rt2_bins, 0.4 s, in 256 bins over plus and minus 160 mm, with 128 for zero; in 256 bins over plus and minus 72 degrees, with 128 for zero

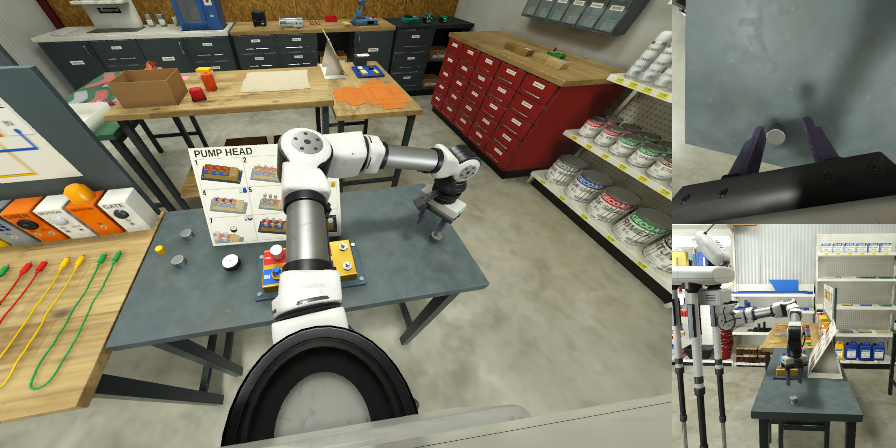R 648 -346 80, 0 0 -100, 84 54 0, 50. Base. Head -7 50. Camera 247 -9 606, 64 -8 -76, -12 -99 0

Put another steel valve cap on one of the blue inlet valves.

0 131 95 113 128 128 153 138 128 128 128 128 128
